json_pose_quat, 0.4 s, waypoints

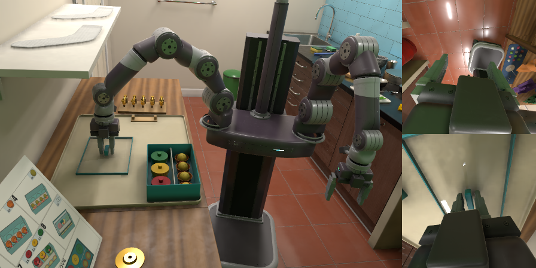R 269 -572 28, 0 -1 -100, 24 -97 1, 28. L 351 271 26, 0 0 -100, 0 -100 0, 94. Base. Camera 1191 -152 681, -86 -7 -50, -13 99 8
{"right": {"position": [0.269, -0.572, 0.028], "rotation": [0.003, 0.993, 0.121, 0.002], "gripper": 0.028}, "left": {"position": [0.351, 0.271, 0.026], "rotation": [0.000, -1.000, 0.000, 0.001], "gripper": 0.094}, "base": [0.000, 0.000, 0.000]}

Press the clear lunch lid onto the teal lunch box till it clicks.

{"right": {"position": [0.269, -0.571, 0.029], "gripper": 0.000}}
